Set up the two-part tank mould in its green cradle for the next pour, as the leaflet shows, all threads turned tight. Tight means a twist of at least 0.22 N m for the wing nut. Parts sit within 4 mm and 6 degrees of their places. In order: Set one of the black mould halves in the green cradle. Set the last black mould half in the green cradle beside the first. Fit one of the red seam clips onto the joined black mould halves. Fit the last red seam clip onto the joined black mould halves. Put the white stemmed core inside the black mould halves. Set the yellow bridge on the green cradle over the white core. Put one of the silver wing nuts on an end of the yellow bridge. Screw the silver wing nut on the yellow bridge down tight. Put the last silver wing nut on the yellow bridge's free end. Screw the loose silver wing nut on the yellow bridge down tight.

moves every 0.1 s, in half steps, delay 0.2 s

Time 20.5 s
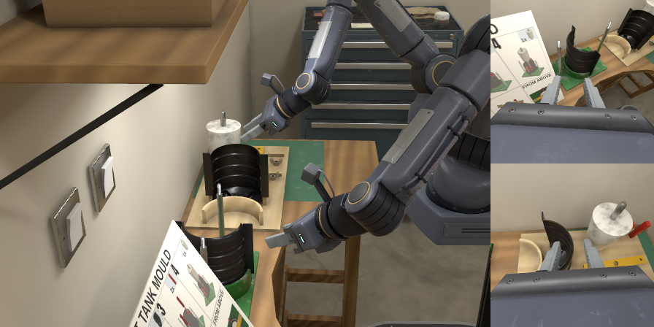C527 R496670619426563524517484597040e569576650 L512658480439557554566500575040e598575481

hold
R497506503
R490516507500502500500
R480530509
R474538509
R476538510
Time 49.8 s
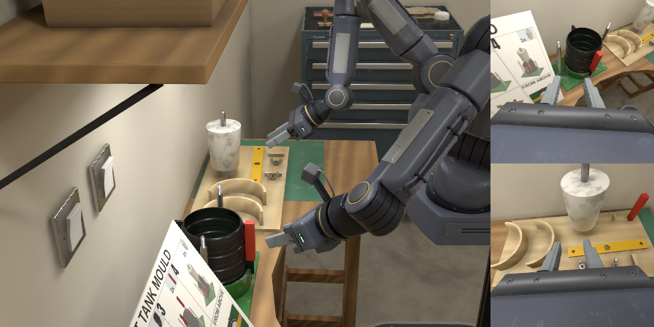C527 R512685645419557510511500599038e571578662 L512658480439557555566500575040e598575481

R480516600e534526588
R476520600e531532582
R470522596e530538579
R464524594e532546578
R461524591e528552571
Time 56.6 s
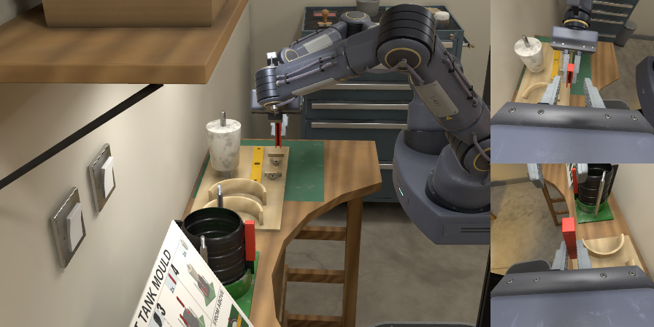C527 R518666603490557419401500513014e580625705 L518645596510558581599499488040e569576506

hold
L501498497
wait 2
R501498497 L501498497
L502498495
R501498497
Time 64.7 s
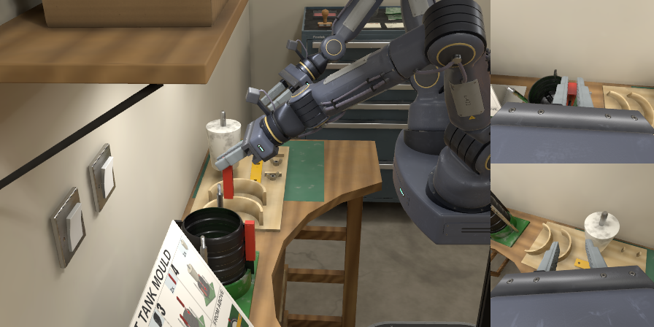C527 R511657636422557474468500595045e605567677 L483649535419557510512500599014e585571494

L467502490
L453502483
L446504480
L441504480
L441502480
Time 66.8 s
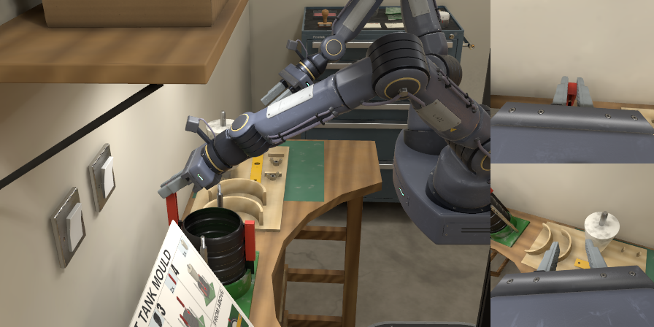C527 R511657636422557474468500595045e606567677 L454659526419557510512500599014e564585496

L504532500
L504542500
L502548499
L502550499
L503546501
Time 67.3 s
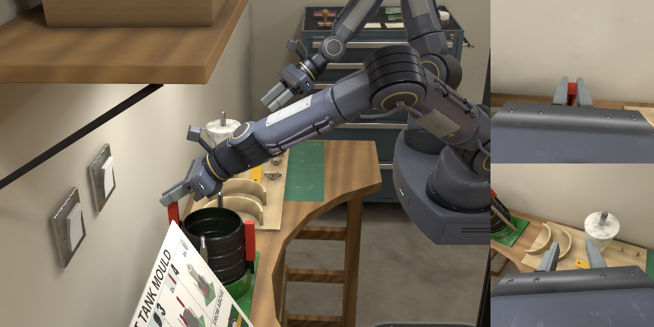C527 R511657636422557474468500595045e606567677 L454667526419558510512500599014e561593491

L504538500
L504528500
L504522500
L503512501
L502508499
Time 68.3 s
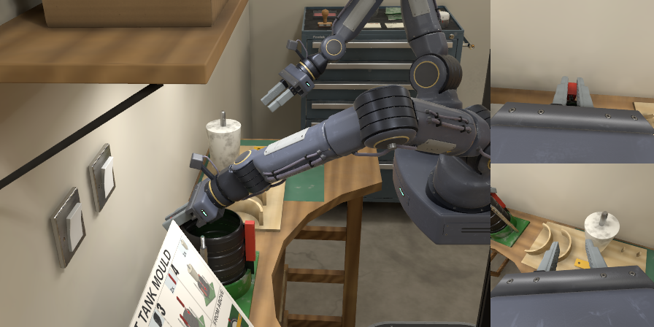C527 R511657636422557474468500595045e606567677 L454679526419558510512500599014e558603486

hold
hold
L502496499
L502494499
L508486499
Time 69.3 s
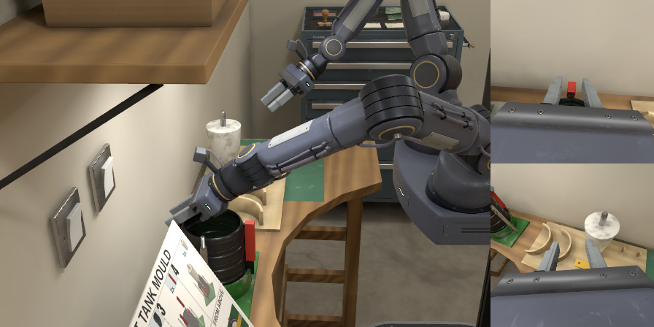C527 R511657636422557474468500595045e606567677 L458673525419558510512500599034e564594486

L571442472
R500498500500502500500 L580452463
R493500505500504500500 L583460455500504500500
R483502512500508500500 L581464452500506500500
R468508521500516500500 L581464445500512500500
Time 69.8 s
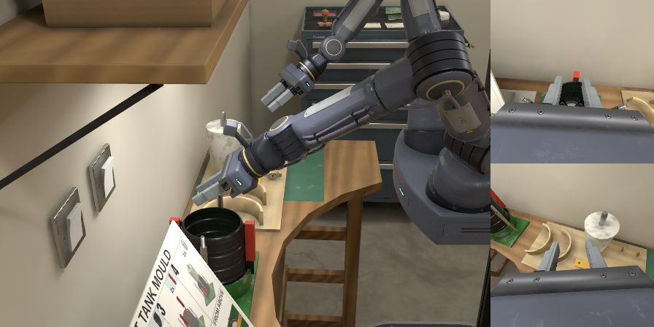C527 R511657636422557474469500595045e605567677 L477657518419558510512500599034e585578484

R455510526500522500500 L577464442500518500500
R446512530500526500500 L571466437500526500500
R444510531500528500500 L559468440500532500500
R446510532503526501500 L550468439500536500500
R454510529503524501500 L543472442500538500500
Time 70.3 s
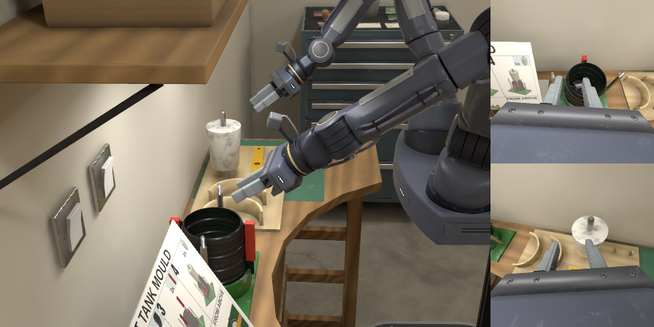C527 R500660643419557488486501599045e593568671 L497648502422558523528500596034e609569485

R466508521500518500500 L540474441500538500500
R480504513500512500500 L539476444501536502500
R492500508 L537476449501534502500
L534478453500532500500
L526484465502526499500
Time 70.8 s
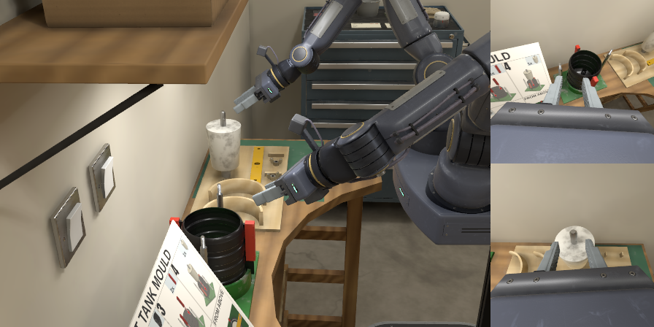C527 R489662648418558503503500600045e586570667 L508640486435557549560500580034e612571482

L518488477502518499500
L509494490500508500500
hold
hold
hold
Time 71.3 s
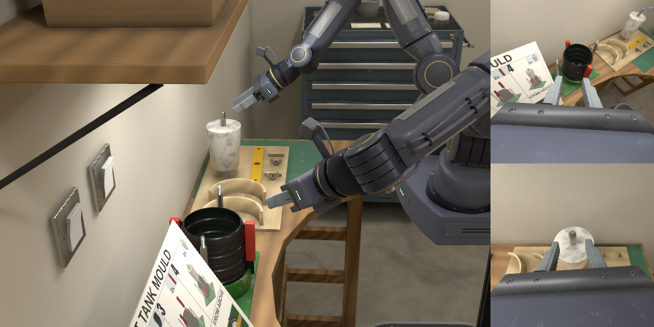C527 R489662648418557503503499600045e586570667 L512638480442557558571500571034e611575478

hold
L503496503
R503498503
hold
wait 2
R496504502
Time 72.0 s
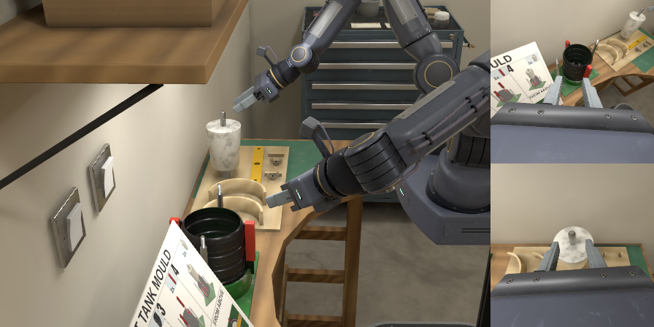C527 R490662649418557503503500600045e586570667 L512638480442557558571500571034e611574478

R490512502
R479520502
R472526501
R468528503
R468526503
R470520502
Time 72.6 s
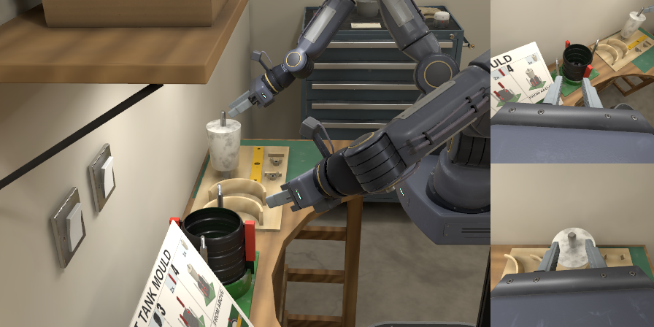C527 R483668649418558503503500600045e579575668 L512638480442557558571500571034e611574478

R477516501
R487508501
R494504502
hold
hold
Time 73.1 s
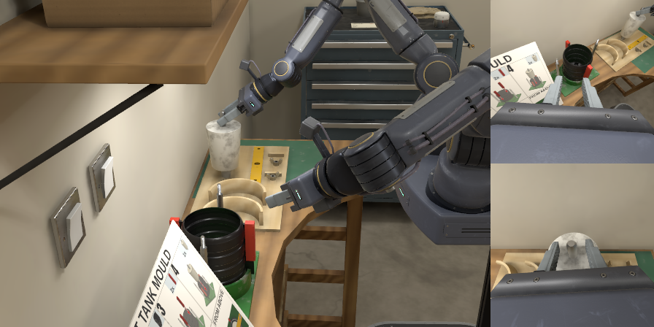C527 R478672649418557503503499600045e573579668 L512638480442557558571500571034e611574479

R503498501
R503498501498500501460
R503498501498500501460
R503498501500500500460
hold
R501500502500500500467
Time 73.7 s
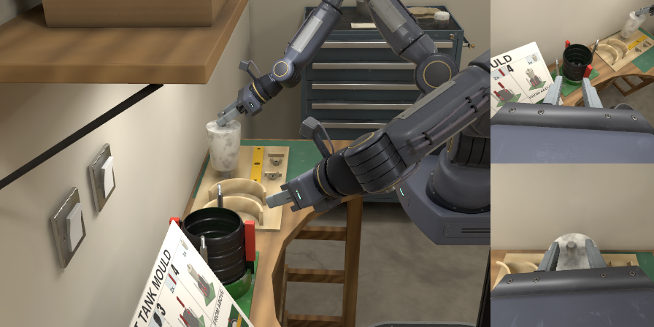C527 R477672649418557502503500600033e573579668 L512638480442557558571500571034e611574479

hold
hold
R503500501
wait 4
R501488502
R503474501
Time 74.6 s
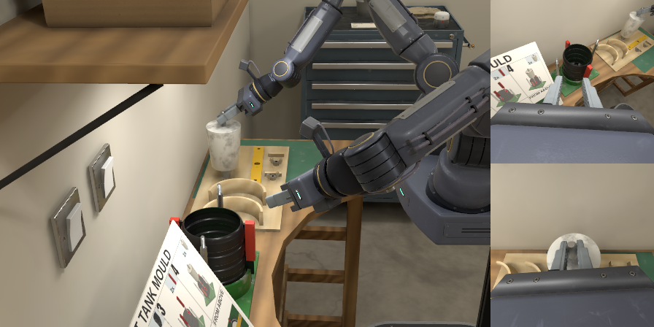C527 R478672649418557502503500600015e573579668 L512638480442557558571500571034e611574478

R503448497
R505430487
R510424467501496502500
R514422446501494502500
R517430429500492500500
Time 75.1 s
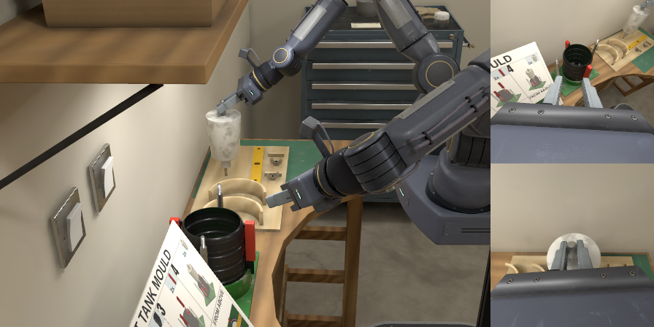C527 R478659646418557501501500600015e581571662 L512638480442557558571500571034e611574479

R519432413500492500500
R517440408500490500500e532468418
R512446408499490503500e530474413
R507456421499492503500e524482415
R506468443500494500500e519490424
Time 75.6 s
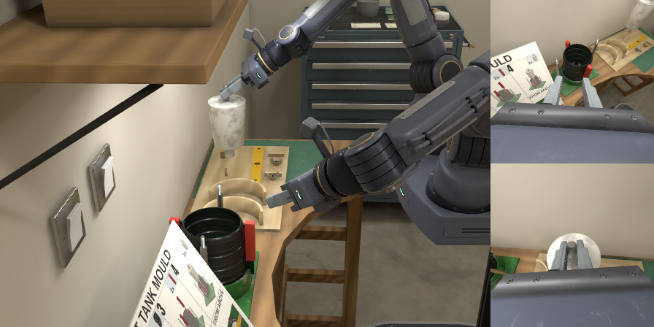C527 R482642623418558495493500600015e590561641 L512638480442557558571500571034e611574479

R502472455500494500500e514496452
R502474455499496503500e505498491
R502472445499494503500e497500519
R502462419500490500500e492504521
R502458403500488500500e489506509
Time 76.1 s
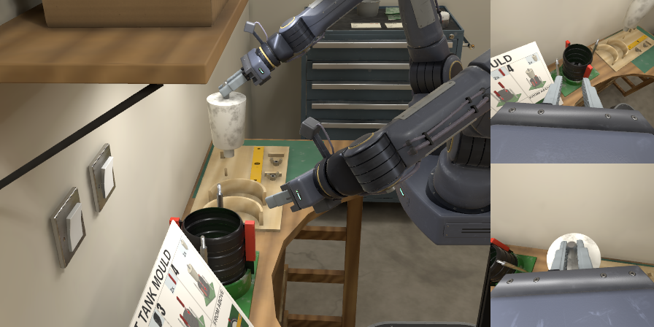C527 R482635608418557490488500599015e593559633 L512638480442557558571500571034e611574479

R501456397498488501500e484506494
R501456397498488501500
R499460398500488500500
R498466396500488500500
R497470392499488503500
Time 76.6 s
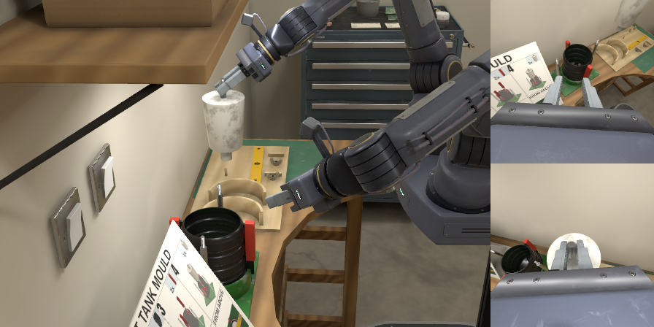C527 R482624580420558482478500597015e589561632 L512638480442557558571500571034e611574479

R495474389499488503500
R494480391498488501500
R491486395498488501500
R491490393498488501500e466538436
R492496392501488502500
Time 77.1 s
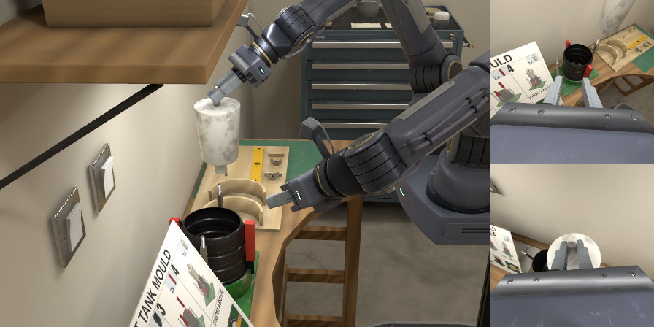C527 R479619550423558473467500594015e579567619 L512638480442557558571500571034e611574479

R494502396501488502500
R494516411498490501500
R496532434498492501500
R497538458
R500532480
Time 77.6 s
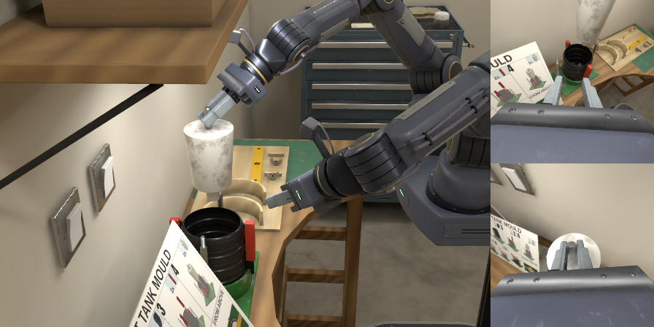C527 R476623524426558466458500591015e571580604 L512638480442557558571500571034e611574479

R503520497
hold
R503498503
hold
hold
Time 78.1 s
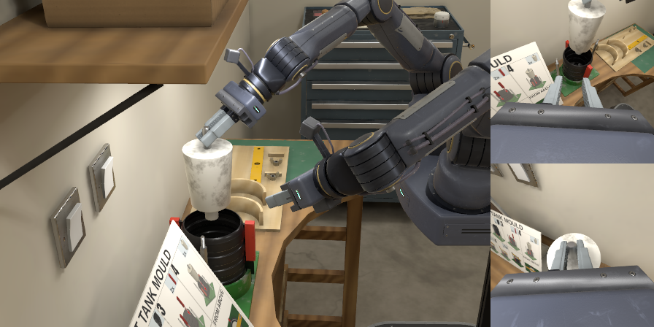C527 R476629521426557465458500591015e570582601 L512638480442557558571500571034e611574479

R502506504
R502516504
R502534504500498500500
R503550503
R504564505
R503568503e503514472
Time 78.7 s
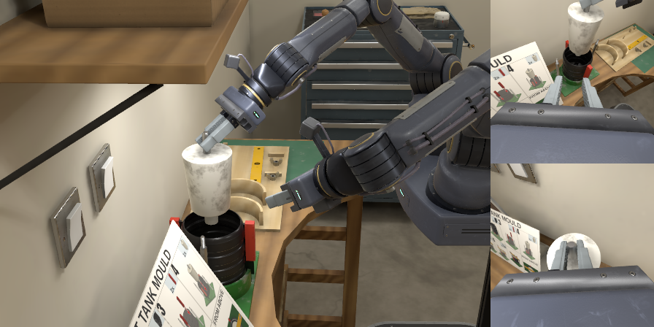C527 R476634521426557465457500590015e570583600 L512638480442557558571500571034e611574479

R503572503
R505570502
R504566505
R503556503
R503546503
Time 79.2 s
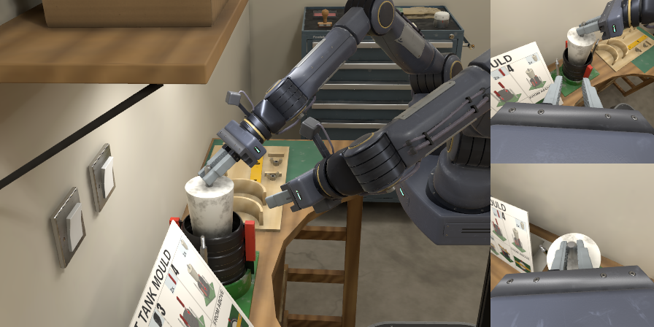C527 R476656521426557464457500590015e570588592 L512638480442557558571500571034e611574479

R503530503
R503522503
R503520503
R503518503
R503516503
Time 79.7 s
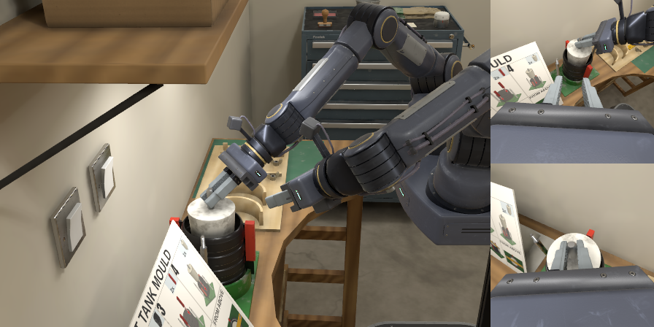C527 R476665522426558465457500590015e571592587 L512638480442557558571500571034e611574479

R503516503
R503514501
R503510503
R503504503
R503500503
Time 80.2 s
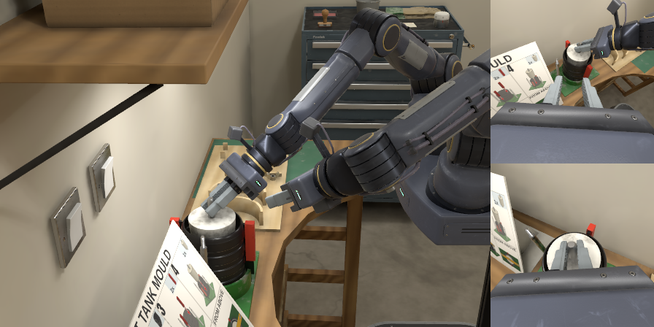C527 R476670521426558465457500590015e572595583 L512638480442557558571500571034e611574479

hold
hold
R501500502500500500530
hold
hold
hold
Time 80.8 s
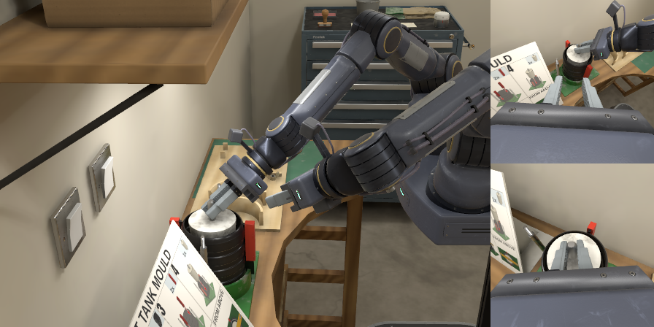C527 R476671521426558465457500590015e572595583 L512638480442557558571500571034e611574479

hold
hold
hold
hold
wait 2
R503496503
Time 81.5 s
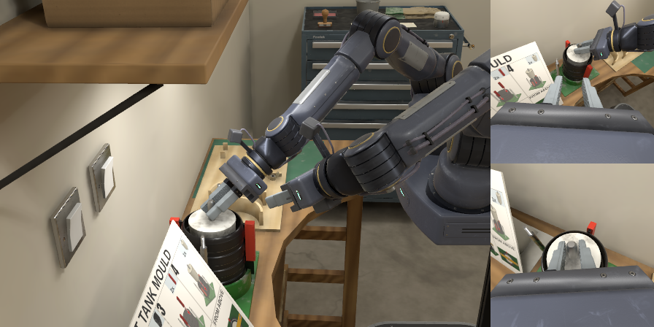C527 R476671521426558465457500590036e572595583 L512638480442557558571500571034e611574479

hold
R506492504
R511484506
R523468512
R536452522
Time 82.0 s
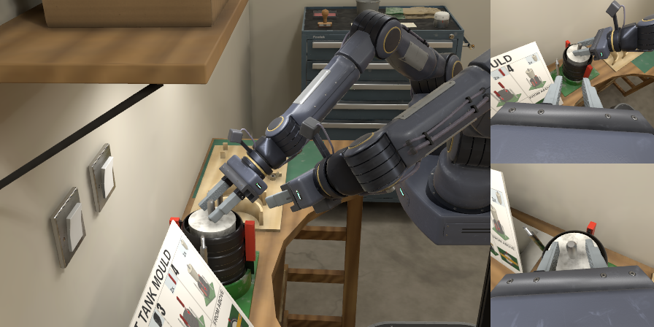C527 R477669522426558465457500590045e573594584 L512638480442557558571500571034e611574479

R543444534500498500500
R547446549500496500500
R548460564500494500500
R548476580502492499500e568456501
R545488589501490497500e564468496
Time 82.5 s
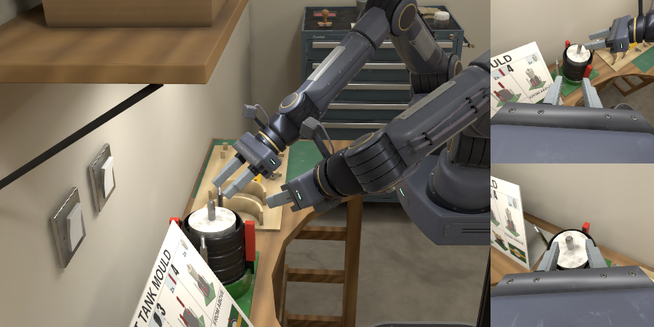C527 R486658530427557463455500589045e586579587 L512638480442557558571500571034e611574479

R542494593501490497500e550476500
R541496594501490497500e538476512
R541496595502490499500e525472526
R541498594502490499500e513470536
R541496594502490499500e508470543
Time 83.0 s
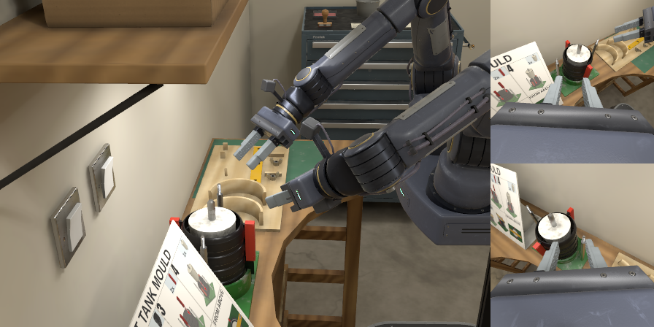C527 R498655554432559457447500585045e599571589 L512638480442557558571500571034e611574479

R543496595501490497500e505470552
R543496595501490497500
R541498595502490499500
R541498594502488499500
R539496590501488497500e499478564
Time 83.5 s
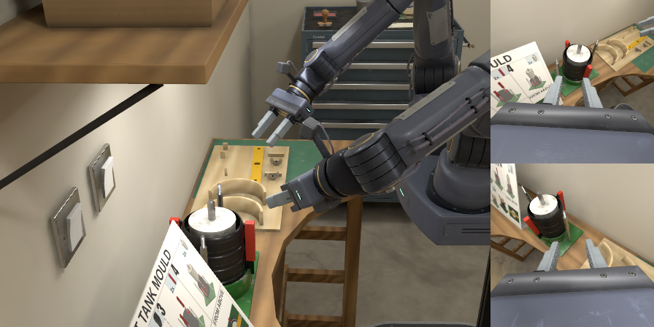C527 R510654582437560451438500579045e601562604 L512638480442557558571500571034e611574479

R538496588501490497500
R533498571501492497500
R523498547
R512498528500498500500
R506498513
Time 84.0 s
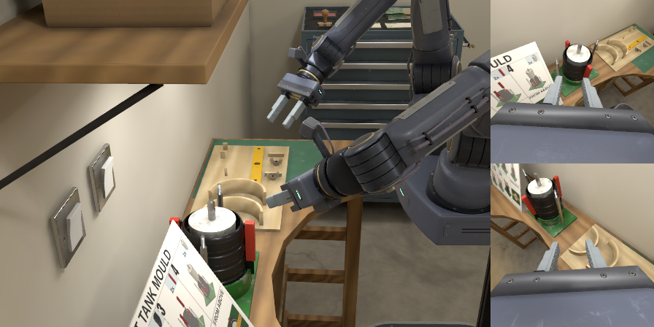C527 R519653601442561446432500573045e602558619 L512638480442557558571500571034e611574479

hold
hold
hold
B505506502
B513516506
B521528510
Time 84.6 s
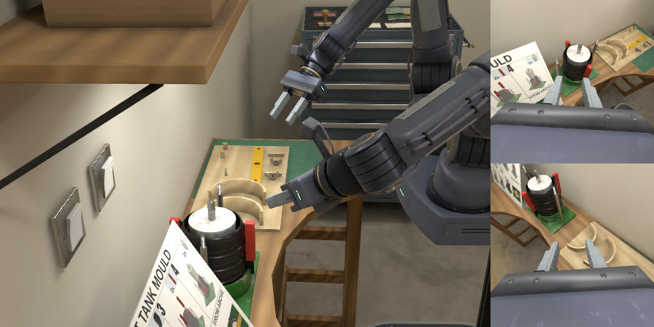C527 R519653603442561446432500573045e601558619 L512638480442557558571500571034e610575478

B528537514
B534545516
B536547517
B535547517
B533543516
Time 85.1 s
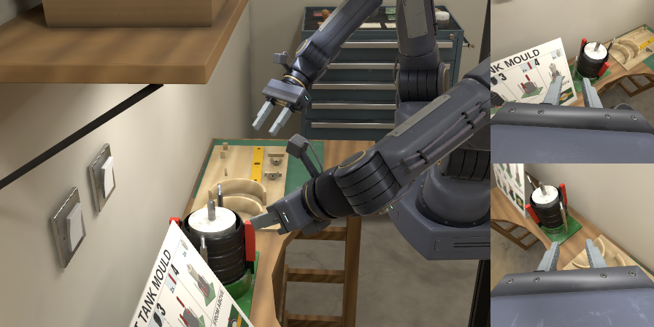C527 R503653579445561444429500570045e583558598 L502638456439557555567500574034e600575457

B529538514
B523530511
B513518507
hold
hold
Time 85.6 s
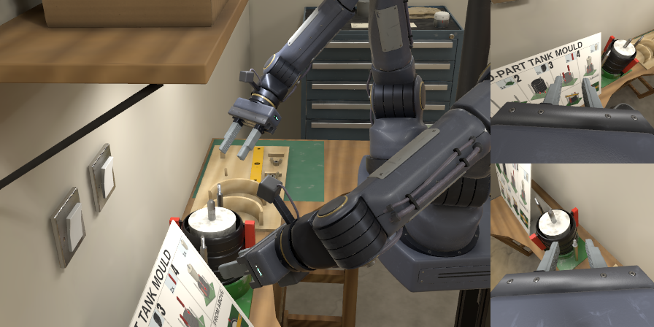C527 R487653552448562441425500566045e568557578 L492638429437557552563500577034e591574438

hold
hold
hold
hold
hold
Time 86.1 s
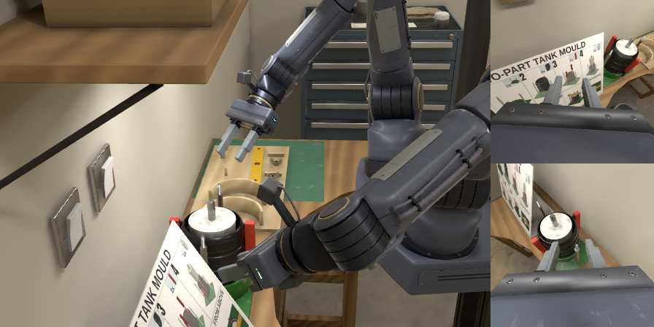C527 R487653552448561441425500566045e568558578 L493638429437557552563500578034e591575438

R502500506500500500505
R503504518500498500500
R507508536500494500500
R510514568500490500500
R513522590502488499500e458508534
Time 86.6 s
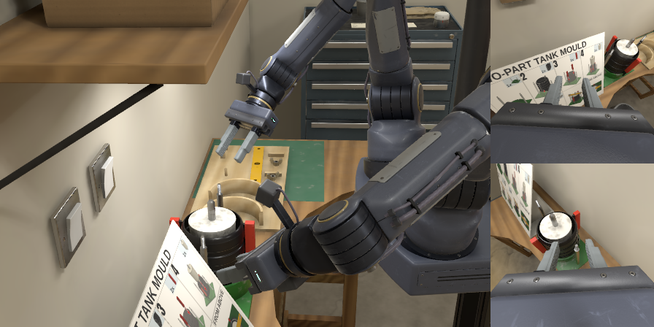C527 R488654554449562440424500565045e566558579 L493638429437557552563500578034e591574438

R514526603502486499500e448514536
R515526605502484499500e442518538
R517526608502484499500e438524542
R516526607502484499500e438528542
R517526608502484499500e435534546
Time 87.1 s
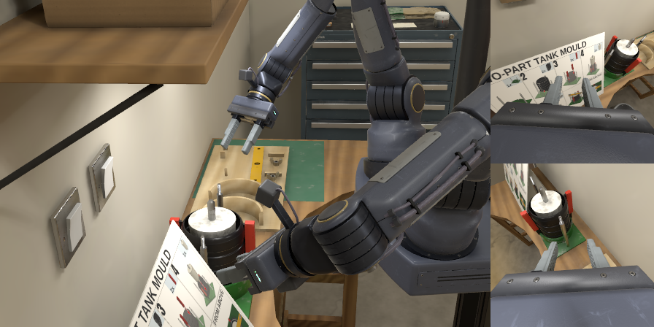C527 R491660579457563435417500555050e552562590 L493638429437557552563500578034e591575438

R517528608502486499500e436538549
R517528608502486499500e438544553
R515526605502484499500e443548555
R516528607502484499500e447552560
R516528607502486499500e455554563
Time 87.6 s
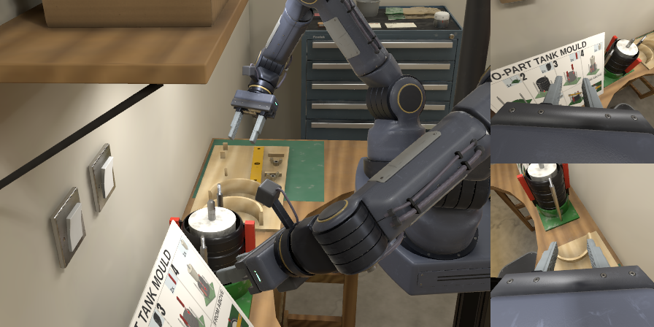C527 R495668610468564430409499541050e536572604 L493638429437557552563500578034e591574438

R517528608502486499500e461560565
R517526608502486499500e466562567
R515526609502484499500e471564569
R515528609503484501500e479568572
R516528607503486501500e491570574
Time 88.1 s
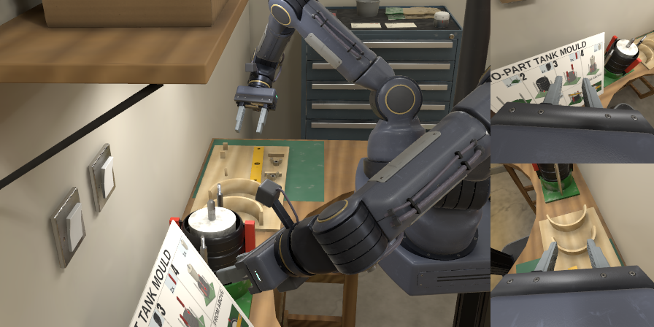C527 R499675636478565428404500529050e526589622 L493638429437557552563500578034e591574438

R516528607502486499500e508564584
R516528602502486499500e523560588
R516532602503486501500e530568589
R514544588503486501500e532574580
R511554571502488499500e526582565
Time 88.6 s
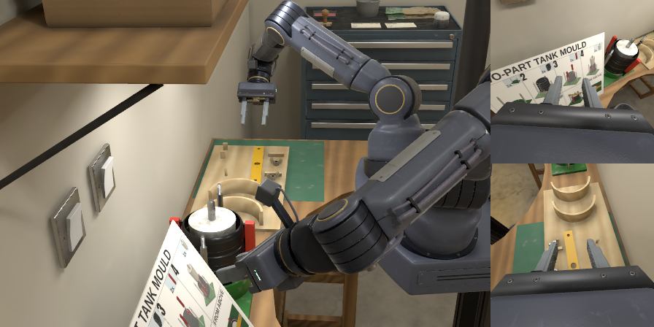C527 R503684667490567426401500514050e529607645 L493638429437557552563500577034e591575438

R508562543502492499500
R503564518503496501500
R501550502
R500530496
R501512497
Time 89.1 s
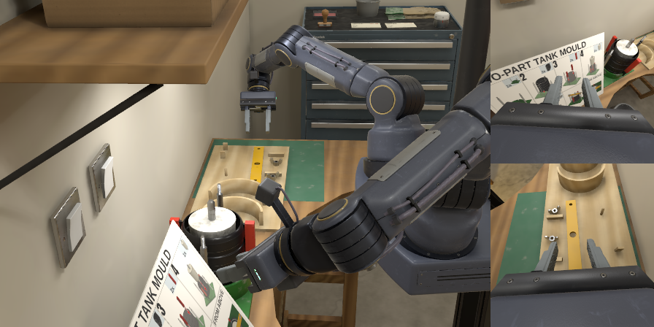C527 R505699678495567426400500507050e532624656 L493638430437557552563500577034e591575438

hold
hold
L502500499
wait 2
R501498497
hold
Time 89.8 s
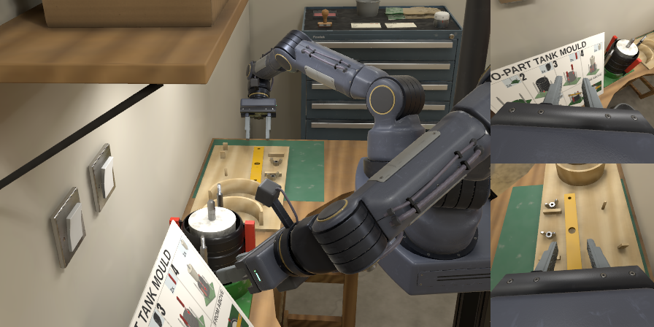C527 R505701678495568427400500507050e532625656 L493638429437557552563500578034e591575438

hold
hold
R502504488500500500492
R501508478
R499516463
R500524454
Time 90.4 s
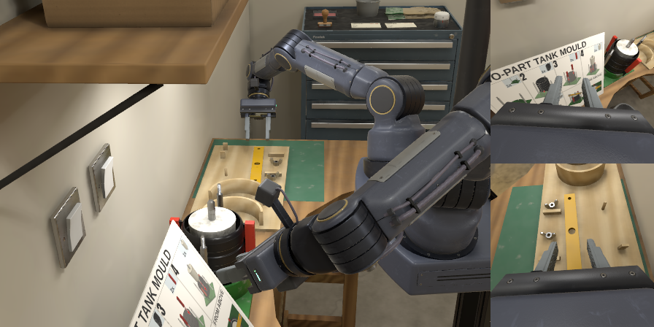C527 R505702676495568427400500507050e531623654 L493638429437557552563500578034e591575438

R500532454
R501536462
R500536474
R501534482
R502522488
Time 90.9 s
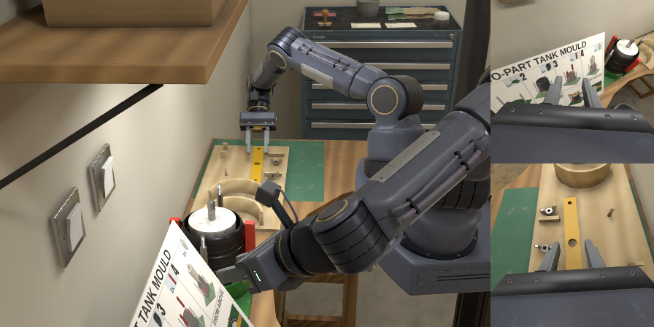C527 R504710665495568427400500507042e527622650 L493638429437557552563500578034e591575438

R499510494
hold
R502500499
R503500501500500500460
R503498501500500500460
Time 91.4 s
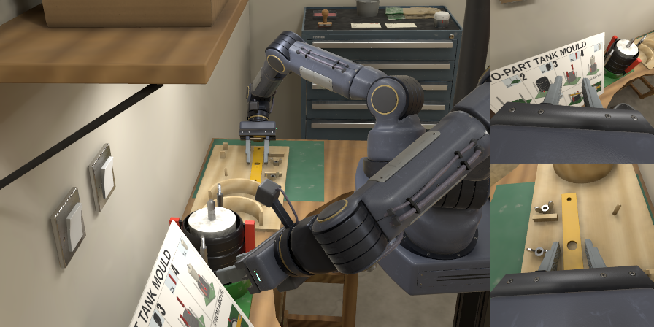C527 R504714663495568427400500507042e526624650 L493638429437557552563500578034e591575438

R502498499500500500460
R502498499500500500466
hold
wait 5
R500486500e495496493
R502470499
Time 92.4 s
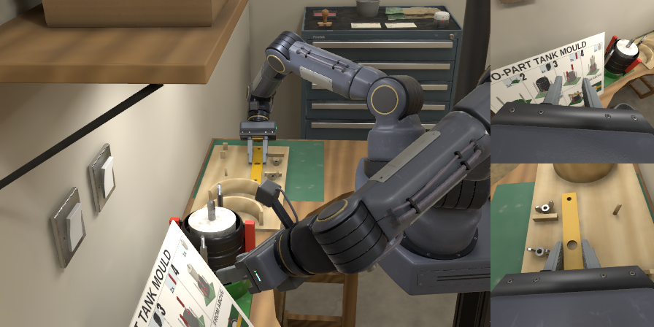C527 R504714663495568427400500507032e526624650 L493638429437557552563500578034e591575438

R501448497
R502430495
R499418483
R495420469
R490424448
